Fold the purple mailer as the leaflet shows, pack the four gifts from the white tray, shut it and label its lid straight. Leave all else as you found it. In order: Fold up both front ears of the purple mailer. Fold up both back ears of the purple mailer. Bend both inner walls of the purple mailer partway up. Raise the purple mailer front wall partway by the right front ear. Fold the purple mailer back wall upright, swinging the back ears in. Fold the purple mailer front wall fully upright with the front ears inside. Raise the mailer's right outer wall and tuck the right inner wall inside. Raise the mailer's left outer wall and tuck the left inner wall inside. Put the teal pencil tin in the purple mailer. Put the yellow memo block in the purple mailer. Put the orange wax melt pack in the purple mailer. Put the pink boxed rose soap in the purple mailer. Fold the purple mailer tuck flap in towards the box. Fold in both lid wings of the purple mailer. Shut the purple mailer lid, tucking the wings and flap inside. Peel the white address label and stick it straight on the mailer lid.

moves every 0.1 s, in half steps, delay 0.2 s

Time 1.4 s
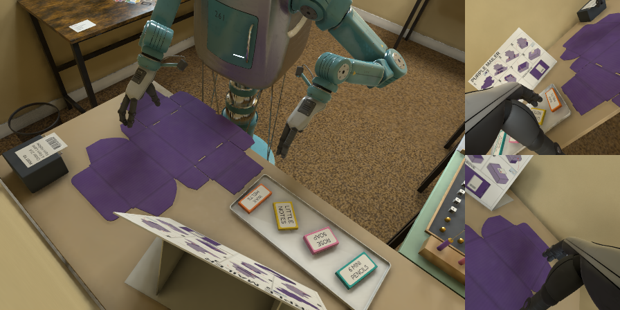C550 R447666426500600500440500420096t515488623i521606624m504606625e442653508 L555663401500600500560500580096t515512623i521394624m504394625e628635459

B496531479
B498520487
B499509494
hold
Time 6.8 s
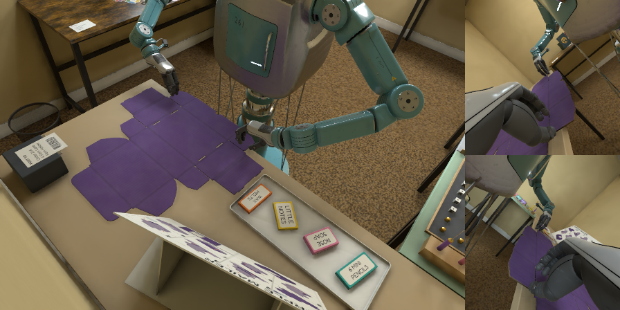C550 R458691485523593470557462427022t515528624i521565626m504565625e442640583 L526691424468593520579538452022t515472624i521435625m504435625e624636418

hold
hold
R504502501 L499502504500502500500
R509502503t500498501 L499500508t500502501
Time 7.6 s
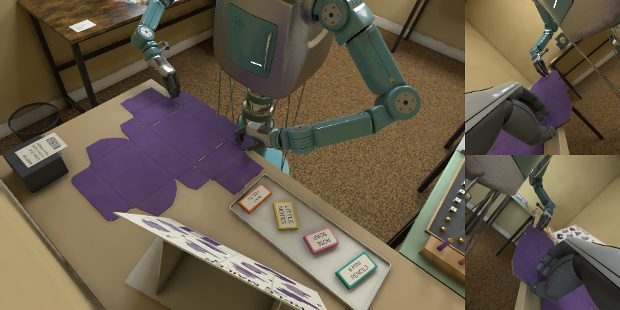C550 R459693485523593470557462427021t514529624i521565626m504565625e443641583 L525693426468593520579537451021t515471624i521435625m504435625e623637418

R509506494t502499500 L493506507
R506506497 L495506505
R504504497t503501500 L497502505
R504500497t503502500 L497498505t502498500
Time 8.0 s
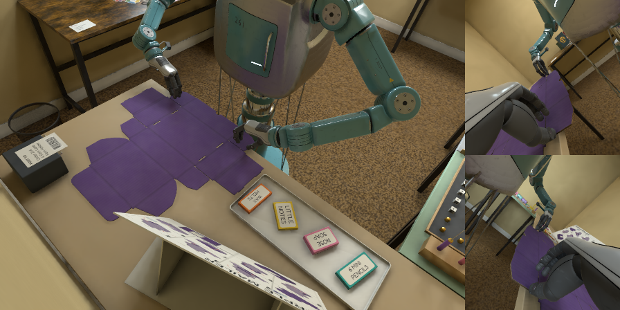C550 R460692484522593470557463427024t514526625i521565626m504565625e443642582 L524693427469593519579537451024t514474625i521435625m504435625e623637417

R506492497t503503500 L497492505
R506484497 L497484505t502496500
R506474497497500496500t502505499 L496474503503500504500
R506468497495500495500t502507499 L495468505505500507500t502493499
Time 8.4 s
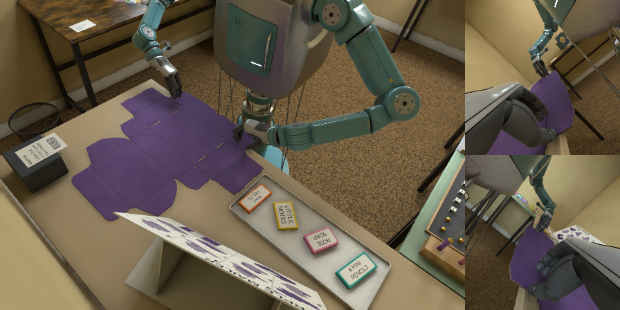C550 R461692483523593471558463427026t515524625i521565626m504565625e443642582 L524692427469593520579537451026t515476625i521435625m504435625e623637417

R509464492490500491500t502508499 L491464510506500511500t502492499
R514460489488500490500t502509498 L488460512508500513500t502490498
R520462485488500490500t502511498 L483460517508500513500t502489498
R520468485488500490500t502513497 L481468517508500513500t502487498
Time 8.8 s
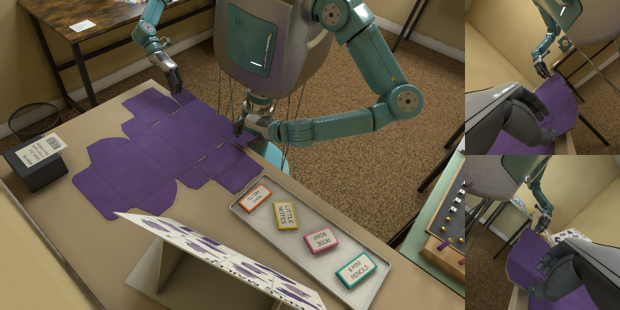C550 R462686483525591468556459428028t515523625i521565626m504565625e442640583 L523686428465591521577541451028t515478625i521435625m504435625e624635417

R498484502490500491500t502514497 L502484500508500511500t502486497
R476502524493500493500t501514497 L527502477508500509500t502485497
R465514532493500495500t500505499 L535514468505498507500t501494499
R470516529495500495500t498496501 L532516472503498506500t499504501
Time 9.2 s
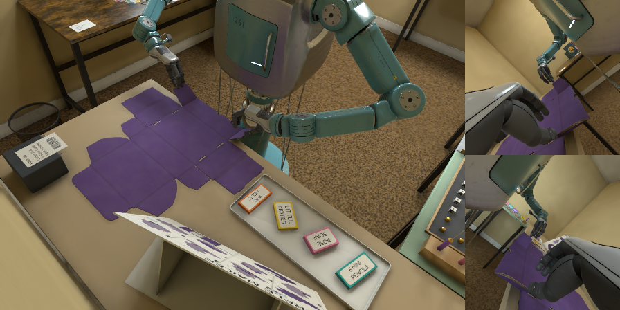C550 R463679481530587461554451432020t517530624i521565626m504565625e443640584 L521679430459587526574549453021t516471624i521435625m504435625e625635417

R482512515t498493502 L518512485t498507501
R493506505
L500500498
hold
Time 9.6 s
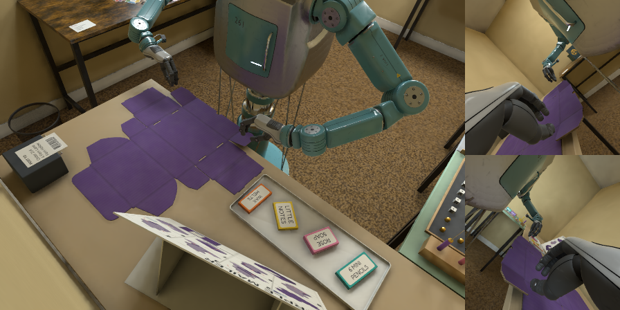C550 R458682487533585458552447433019t516532624i521565626m504565625e445640587 L527682424455585528572553455018t516468624i521435625m504435625e628634420

R500500500 L500500500
R502514500498500500500 L498514502500502502500
R508536499498502498500 L499538504503502504500
R513548494498502498500 L495548507e484532513
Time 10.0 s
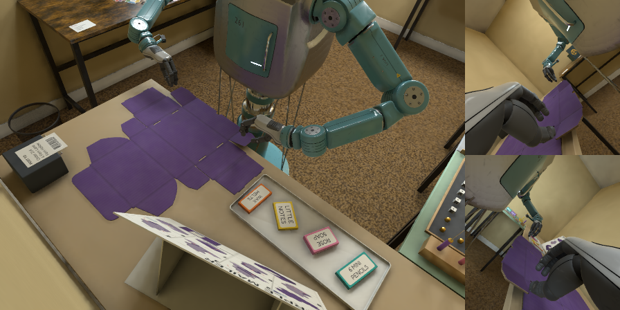C550 R457682487533585458552447433021t515529625i521565626m504565625e446640587 L527682424455585528572553455021t515471624i521435625m504435625e628634420

R512544490 L489544510e483526509
R514528488 L486528512
R516510487498500498500 L484510515500500502500
R516488485495500497500 L484488515503500504500
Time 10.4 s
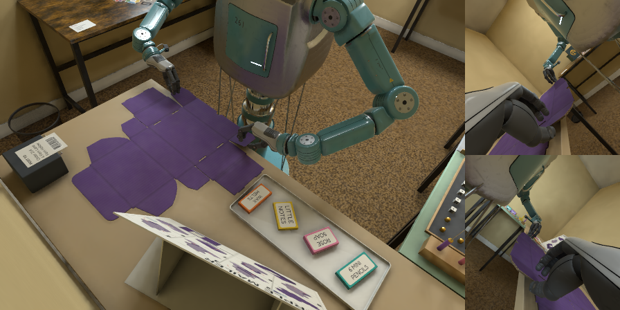C550 R460691485533584457551445434022t515528625i521565626m504565625e449645585 L525691426454584529571555455022t515472624i521435625m504435625e625640423

R516468485495500495500 L484468515503500506500
R516458485493500495500e492492501 L484458515503500508500
R516462485493500495500 L484462515505500507500t500500501
R520468485493500493500 L483470517506500509500
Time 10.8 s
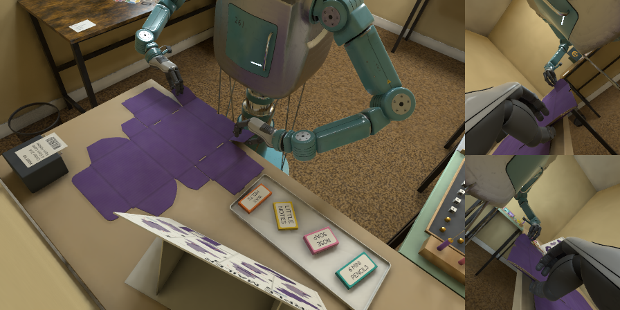C550 R463687482536582454550442435022t515528625i521565626m504565625e450647584 L522687429451582530569557456022t515472624i521435625m504435625e624642424

R523474480491500493500 L479474520506500509500
R525480478491500493500 L475478522506500509500
R527484477493500493500 L474484525506500509500
R530490475493500495500 L470490527505500507500
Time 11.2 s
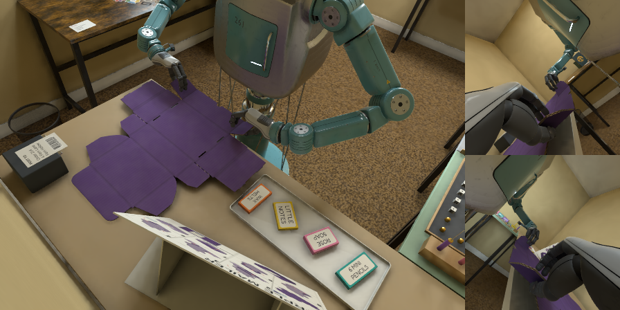C550 R468681478539577450547436439022t515528625i521565626m504565625e450647583 L518681433446578533566563459022t515472625i521435625m504435625e624643424

R534496470t501501499 L466496530t501499499
R537504465 L463504535t501497499e475518498
R537514465 L463516535
R535524468 L466524530
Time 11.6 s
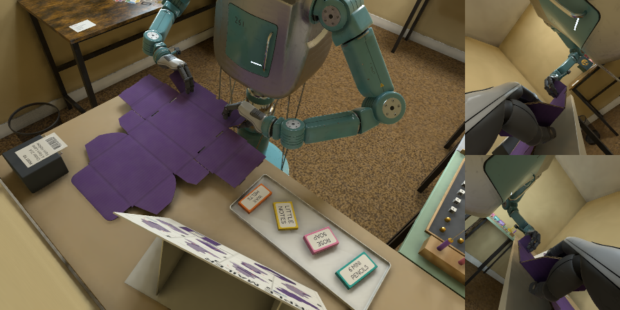C550 R474679472541574447546433442022t515528624i521565626m504565625e453651580 L511679439443574536563567460022t515472625i521435625m504435625e620647426

R538532471t501508500 L467530532
R536536474t503517499 L469534534t504483498
R535536476t506526499 L473536533t506474498
R533530478t509535498 L475532533t509465498
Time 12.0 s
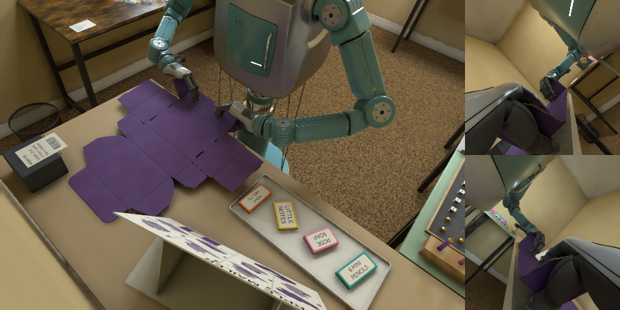C550 R479685467540575447546434441044t510506624i521565626m504565625e455655575 L506684443444575535564566460044t510494624i521435625m504435625e615651426

R532522483t511542497 L479524530t510459497
R500500500500500500500t512546496 L500500500500500500500t512467498i500489500m500489500
Rt514548494 Lt513467498
Lt512471496
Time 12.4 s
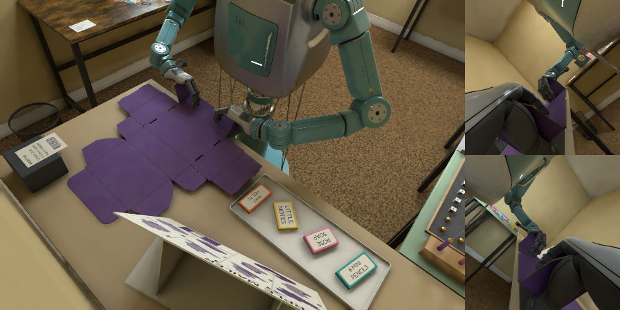C550 R479689467538577448548436440042t508508624i521565626m504565625e456657573 L506689443445577533565564459042t508492624i521435625m504435625e613653428

R517500491t508534492 Lt510472496
Rt508533491
L487500516t508471496
Rt507533490 Lt508471495
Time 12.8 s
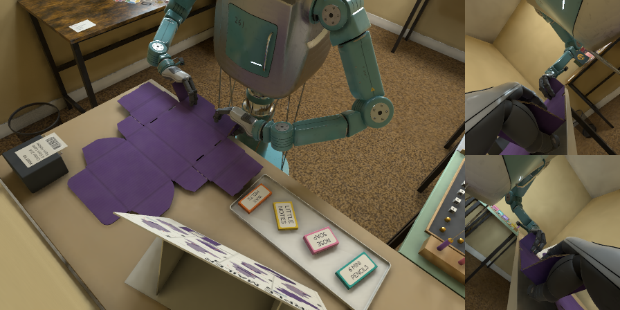C550 R477688468538577448548436440027t515523625i521565626m504565625e455656574 L507688441445577532565564458047t515486624i521424625m504424625e615652427

Rt506533490 Lt508470495
R517500491 L488498516t504487499i500502500m500503500
R512502498499500496500t505532491 L496500511506500499500t501498500i500508500m500509500
R503504506501500494500t505531491 L505502505506500497500t500498500i500501500m500501500
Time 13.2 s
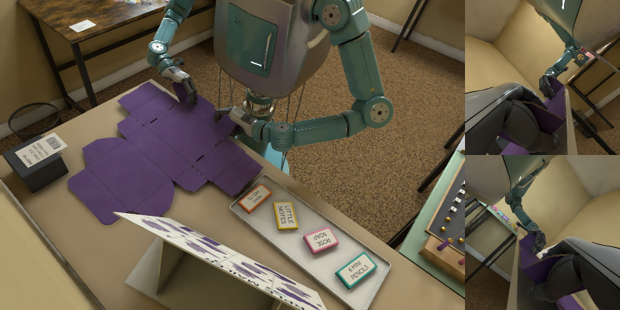C550 R477688468538577448548436440025t516525625i521565626m504565625e455656574 L507688441445577532564564458047t516486624i521424625m504424625e615652427

R495508509506500499500t504526492 L510504498501500494500t501485499i500505499m500501499
R490508512512500508500t502518494 L513506492496500488500t503472497i500509498m500502498
R483508517519502515500t501513495i500497499m500497499 L518506485491500481500t503466493i499515496m500507497
R479510522523502518500t500510496i500495499m500495499 L521504482488500478500t502474494
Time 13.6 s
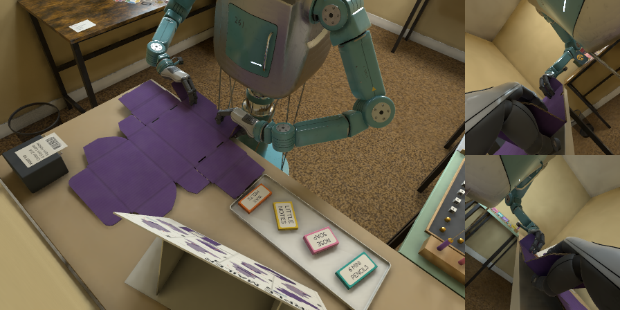C550 R476688469540577450547436439013t519540622i521569626m504569626e455656575 L509689440448578533566562458043t515487624i521429625m504428625e615651427

R475510522526500520500t499508496i500492498m500492498 L525504478484500474500t501479494i499516495m500510498
R470508525528500522500t498507497i500488498m500489497 L528506475481500471500t500485496i500522494
R468508530530500523500t497506497i500486497m500488497 L528502473481500473500t500484494i500517495m500508499
R472506529530500523500t497507497i499486497m500488497 L528500475484500474500t500491497i500507499m500506500
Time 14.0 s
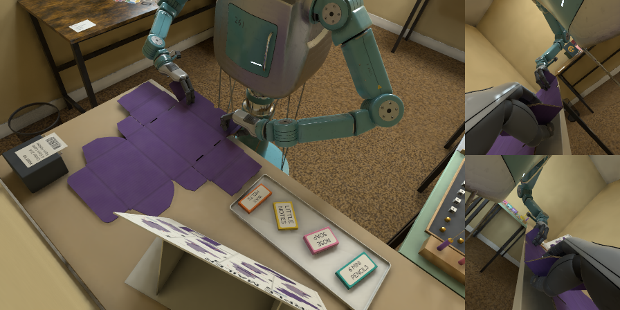C550 R472690474531587462553451431021t519536623i521573626m504571627e449650576 L513690436461588526575547453007t517462620i520442622m504438622e617645421

R470502527528500522500t497505497i499488497m500490497 L530500475484500474500t500495499i500506499m500503501
R475500522523500518500t498498500i500501501m500501500 L527502477486500476500t500500501i500503500m500502501
R480502515516500513500t499495501i500502501 L517502483489500484500t500502501i500501500m500502500
Rt499494502i500501501m501497499 Lt500505502i500501500
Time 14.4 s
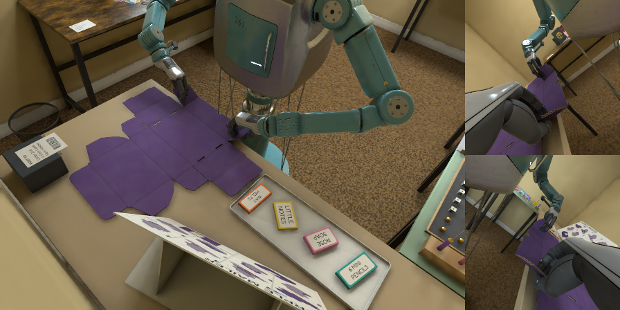C550 R466691480518596479559473424009t515540621i521562624m504565625e441644577 L519691432477596515582527449003t516460621i521443623m504439624e618638414

Rt500495501 Lt500507502i500500501m500503499
Rt500496501i500498499m501494498 Lt500506502i500499501
Rt500497501m500494498 Lt500505501i500499500m500502499
Li500499500m500501500
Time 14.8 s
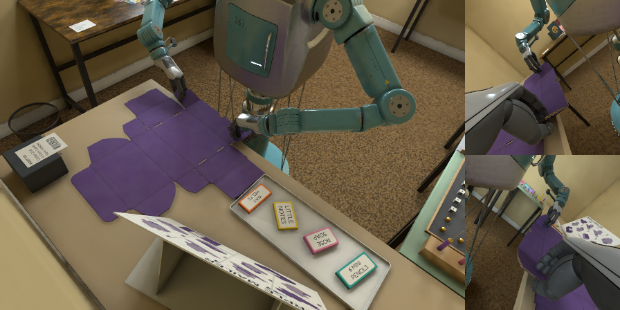C550 R464691481513598484560479423020t514531623i521566626m504568626e439642576 L521691430482598512583521448011t516466623i521441625m504438625e618636413

Rt501499500i500501500 Lt500503501
Rt501499500 Lt499501501m500502500
hold
R502496498m500499500 L496498503m500501500
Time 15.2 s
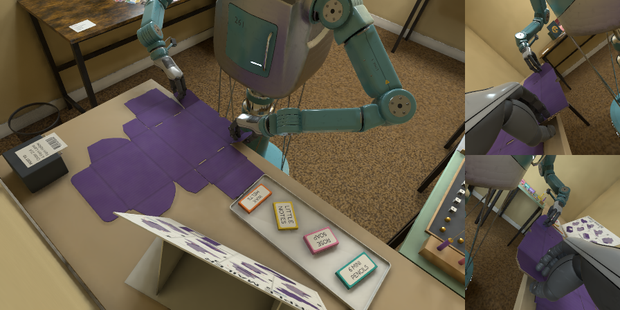C550 R464691481513598484560479423021t515528624i521565625m504564625e439642576 L521691430483598512583521448016t516471624i521440625m504439625e618636413

R503490493502504502500 L488490510497504496500t500500499i500498501m500499500
R504482489503506504500m500501500 L483484517497506496500t500501500i500495501m500496500
R507478491498502502500m500503501 L483484517500504500500i500494500m500495500
R507476493493500495500 L486484514503500508500
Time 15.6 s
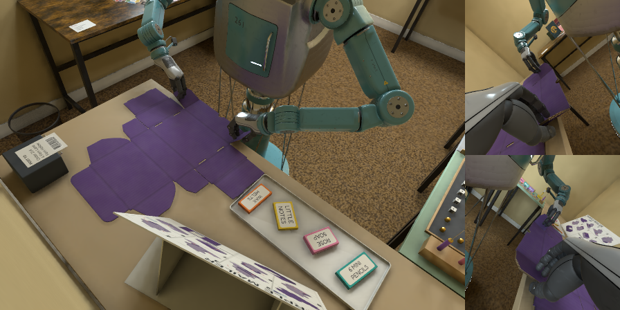C550 R464690480512598485559481421021t515528624i521565625m504563624e439642576 L520690431484598511582520446017t515471624i521439625m504439625e617637412

R507474493484498487500 L486482514511498516500
R507476493477498482500 L486484514516498526500
R509480492472498478500 L484486515519498529500
R512484490470498477500 L483488517519498531500
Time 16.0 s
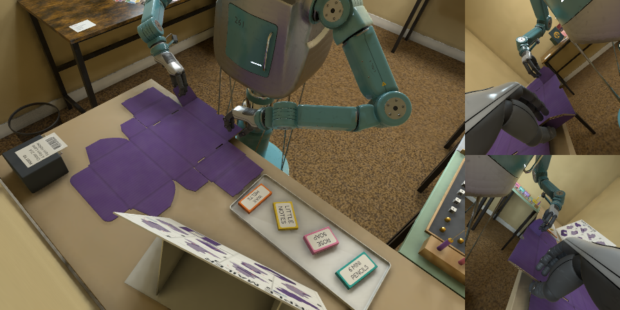C550 R466684478518596477558471423023t515528624i521565625m504566625e439641576 L516686434476596516580529448023t515473625i521434625m504434625e616638413

R514490488470498477500t500501500 L481490519522498533500
R511494490475498482500 L483492517519498527500e503526530
R507496493486500490500 L489496508509498515500
R504498497495500497500t501502500 Lt500498499
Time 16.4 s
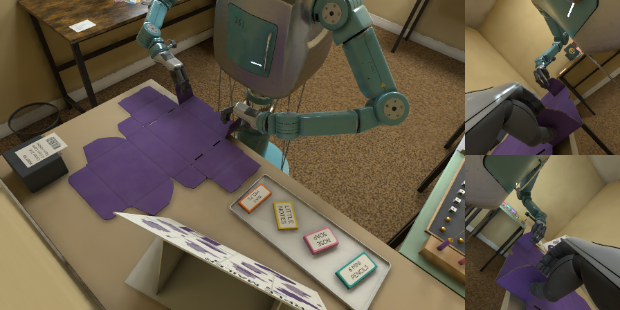C550 R469681476533585459552447433024t515527625i521565625m504566625e444644580 L512683439456585529572553455024t515474625i521434625m504434625e618642418

hold
R500502500 Lt500497499
Rt501501500i500502501m500502500 Lt500499499i500498500m500498500
R500504500495500497500t501495499i500507500m500507500 L500504500503500504500t500506500i500493501m500492500
R502506500491500493500t501494499 L498506498506500509500t500514500i500487501m500487500
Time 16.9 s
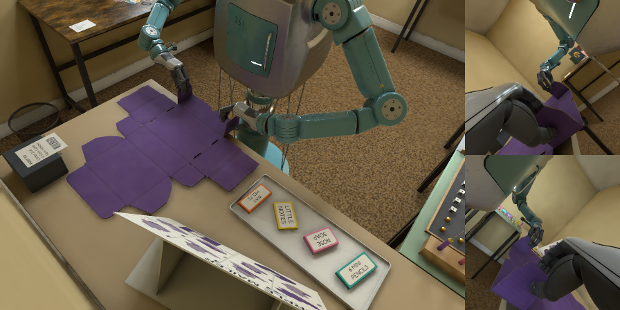C550 R469681475535582455551443435023t515527625i521565625m504566625e446646580 L511683439452582530570557456024t515473624i521434625m504434625e618644420

R504508499488500490500t501493500 L496508501508500513500t500514500i500489500
R506508497486500490500t500495500i500502500 L494508503511500514500t500511499
R507506495490500491500 L493506505508500511500t500506499
R509506490t500499500 L489504508503500506500m500499500
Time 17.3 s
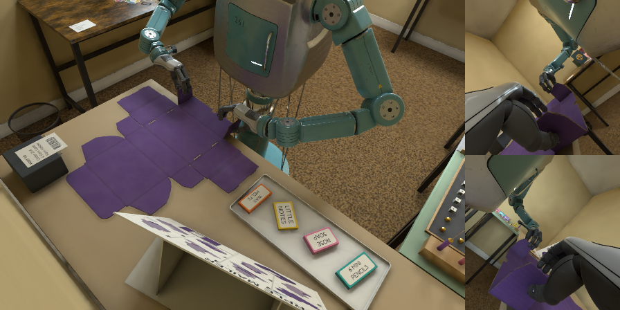C550 R470681475538578451548438438035t515521624i521572625m504572625e450649580 L510684439448578533566562458047t515485624i521423626m504423625e618647423

R511506490e497504492 L488502510t501500500
R512508488t500501500 L486502512t501498500
R512508488 L484500515t501496501
R512508490t500503500 L482500515t501495501
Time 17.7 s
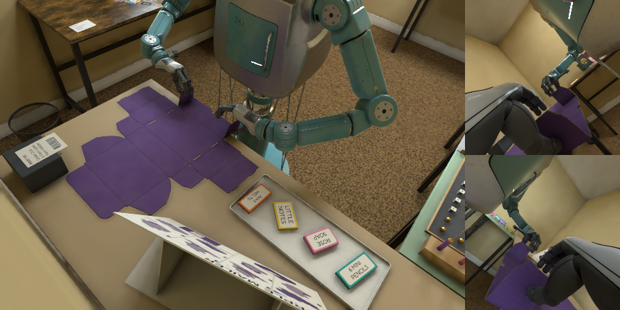C550 R472682473541574448546433441038t515519624i521572625m504573625e452651579 L508684441444574536563567460056t515492623i521421625m504421625e616650426

R512508490 L482502515t501494501
R514510488t501503500 L480504515t500494500
R516514485t501503500 L480508515t500495500
R518518485 L481512517t500495500
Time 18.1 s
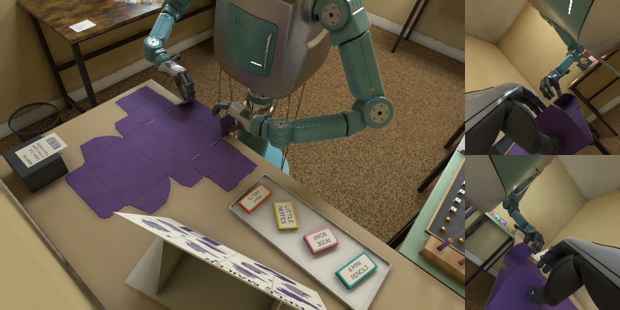C550 R474684471541575448546433441037t515520624i521572625m504573625e453653577 L505685444444575536563567460053t516489624i521421625m504421625e614652426

R518520485 L481516519
R516522485 L479516518
R510516488 L484514515t499500500
R507510493t500499500 L489508510t499502500
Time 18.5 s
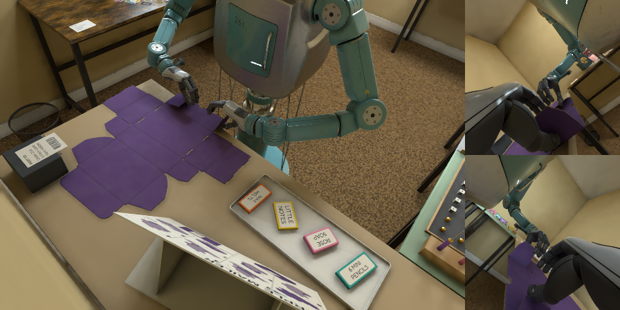C550 R478688468541575448546433441035t516523624i521572625m504573625e455656574 L501687447444574536563567460048t516484624i521421625m504421625e610655428

R504504497
Lt500502500
Rt500499500
hold
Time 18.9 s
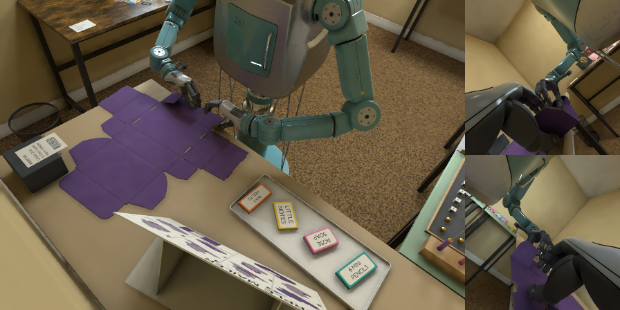C550 R480690466541575448546433441035t516522624i521572625m504573625e456658572 L498689450444574536563567460049t515485624i521421625m504421625e608656429

hold
Rt499498501
Rt499501500i500498500m500498500 Lt500498500i500502500m500502500
R498502502t500504500i500496500m500495500 L502504498500498500500t500492500i500508500m500508500
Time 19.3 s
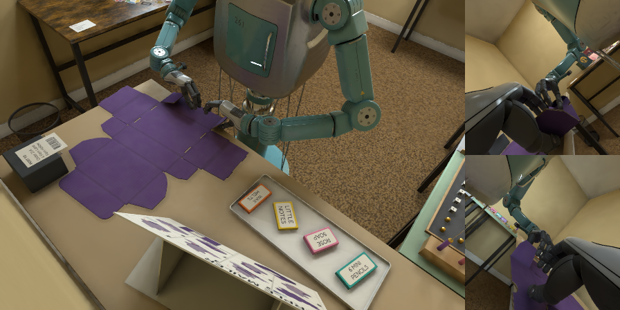C550 R480690466541575448546433441035t515522624i521572625m504573625e456658572 L498689450444574536563567460050t515486624i521421625m504421625e608656429

R497504505t500505500i500496500m500495500 L505506495500496500500t500488500i500512500m500512500e508494499
R495506505t500505500i500496500m500495500 L507504495500496500500t500488500i500512500m500511500
R497506505t500504500i500496500m500495500 L507504495500496500500t500495500i500505500m500506500
R497506505t500504500i500496500m500495500 L505504495500494500500t500497500i500503500m500503500
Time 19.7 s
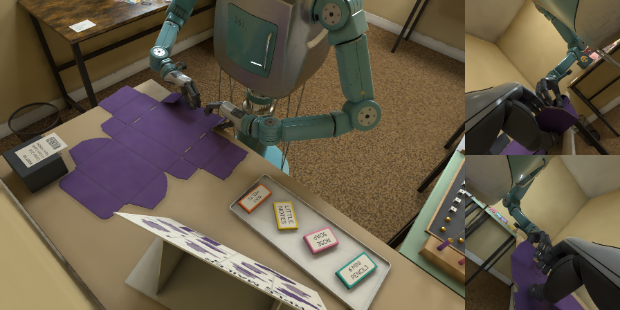C550 R479690466541575448546433441029t515525624i521569625m504569625e456657572 L499689449443574535564567461037t515480624i521427625m504428626e609656429

R497506505t500504500i500496500m500495500 L506504497
R497506505t500504500i500496500m500495500 L506504497500496500500t500494499i500505499m500503499
R499506504t500503500i500496500m500495500 L506504497500494500500t500499500i500501500m500501500
R499506504t500503500i500495500m500495500 L504502497t500497500i500502500m500501500
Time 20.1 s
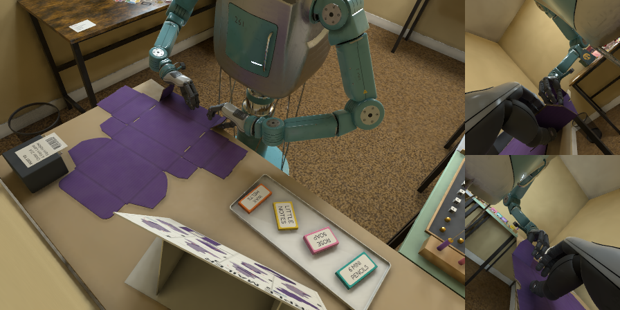C550 R478691467541575448546433441018t515531624i521564625m504563625e457657573 L500690448442574533565567464025t515474624i521434625m504434626e611655430

R497506505t500503500i500495500m500494500 L504502497500496500500t500501500i500498500m500499500
R496508503t500503501i500495500m500494500 L502502498500496500500i500499500
R496510503t500503501i500495500m500494500 L502500500500494500500
R498510502t500503500i500495500 L500498500500494500500
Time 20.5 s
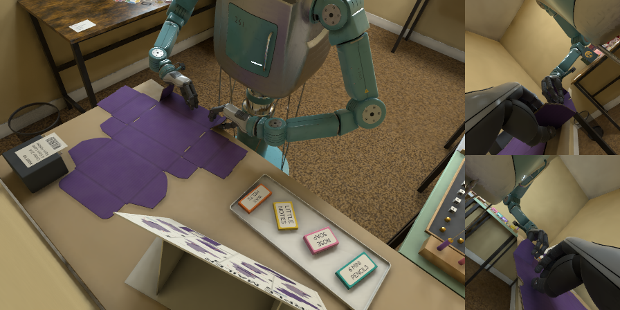C550 R478692468541575448546433441007t515536624i521559625m504557626e457657573 L501691447441574531566567466020t515471624i521436625m504435625e612655431

R498510500t500503500i500495500 L500500500500496500500
Rt500501500i500498499m500498499 L500500500500498500500
Rt501509497i499492497m500495498
Rt502519492i498485493m500492496
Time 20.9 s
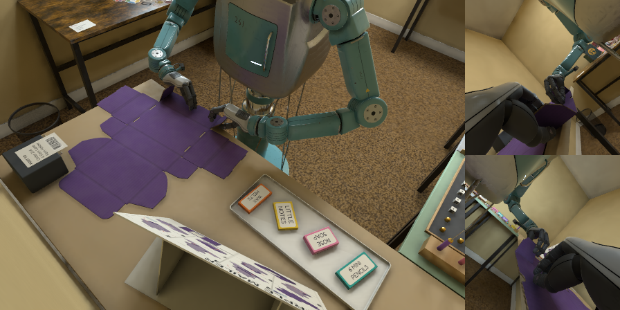C550 R477694469541575448546434441000t516543623i521554626m504551626e457657573 L501691447440574529567567468022t515472624i521435625m504435625e613655432

Rt503525487i498480490m501490494
Rt502519491i499485493m501494496
Rt502510495i501490496m500497498
R500500500t500501499i501496499m499500500
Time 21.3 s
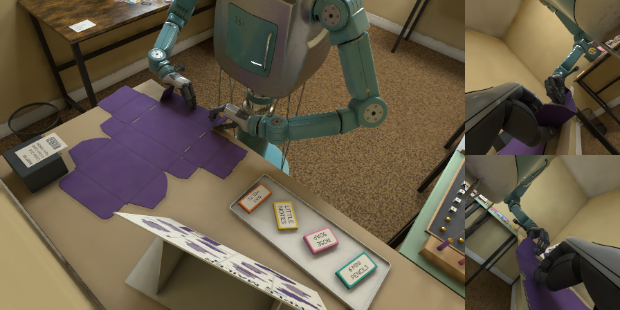C550 R477694469541575448546433441000t515546623i520553625m504548624e458658573 L501691447440574529567567468022t515472624i521435625m504435625e614655432

R500502500t500497500i501499500m499502501 L504500499497496496500
R500506500 L508498497497494492500
R500508500 L511496494496496490500
R500510500t500505498i499493497m500498499 L516492487496498488500
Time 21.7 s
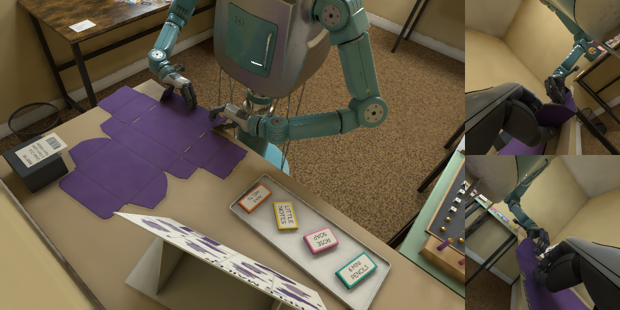C550 R477694469541575448546433441000t515545622i522554626m504549625e458658573 L501691447440575528568566469022t515472624i521435625m504435625e614655432

Rt501515493i499486494m501494497 L518488485496500488500
Rt502521489i498482491m501491495 L517482483494500491500
Rt503519490 L509478490497500496500
Rt502514493i497487494m501493497 L496472499500500502500
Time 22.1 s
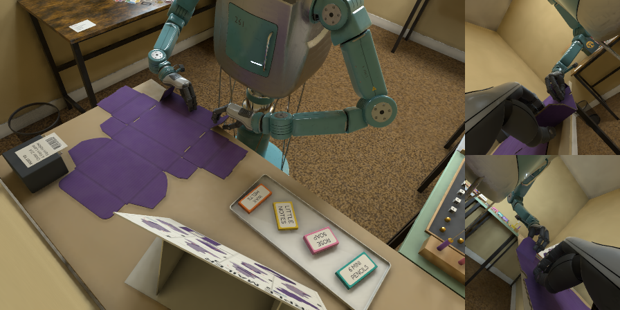C550 R477695469541575448546433441000t515547621i522553625m504549625e458658573 L505689445446580524574559468022t515472624i521435625m504435625e617649425

Rt502509496i498491496m501495498 L485468509503500506500
Rt502504499i498494498m501497499 L480470512506500509500
Rt501500501i499496499m500498500 L474474516506500513500
Rt501499501i499496499 L471478519506500513500
